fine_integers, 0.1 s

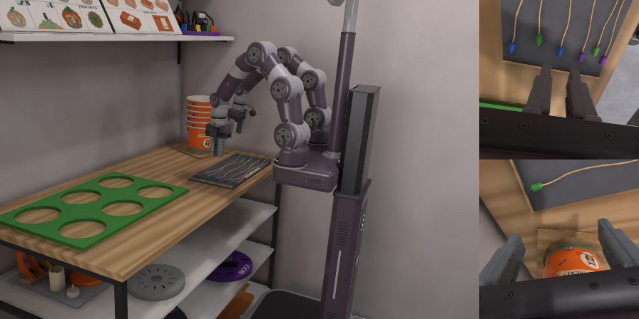R 486 -269 128, 15 -2 -99, 7 100 -1, 94. L 399 89 124, 0 1 -100, -100 1 0, 22. Base. Camera -361 1661 628, 37 -88 -29, -91 -40 6
48598,-26886,12832,970,29883,-226,9400,39889,8900,12429,-22079,22265,112,2192,0,0,0

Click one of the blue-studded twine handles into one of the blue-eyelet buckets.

52572,-25978,9512,2409,28189,-743,9400,39927,8911,12389,-22083,22269,118,2192,-4,-1,-1
